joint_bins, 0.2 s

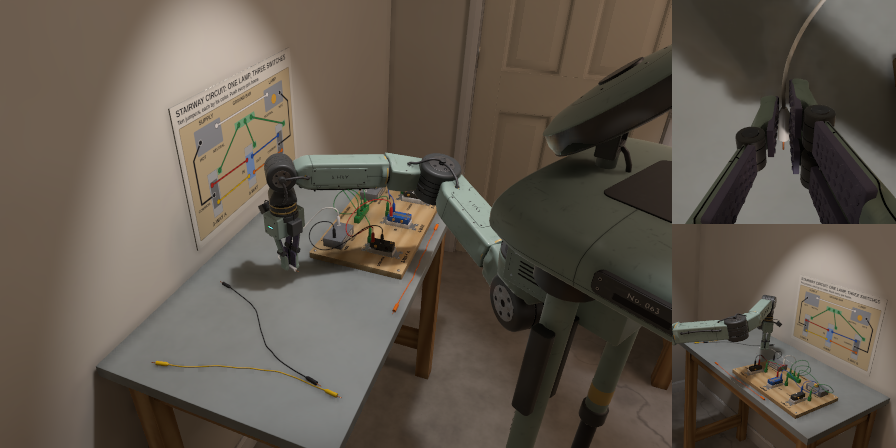R joints 21 102 -85 86 -79 96 57, 746 219 54, 0 0 -100, 16 -99 0, 7. Torso joints 619. Base. Camera -180 715 823, 69 -48 -54, -58 -81 -2

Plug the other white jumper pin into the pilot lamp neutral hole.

128 129 129 128 129 129 128 0 128 128 128 128
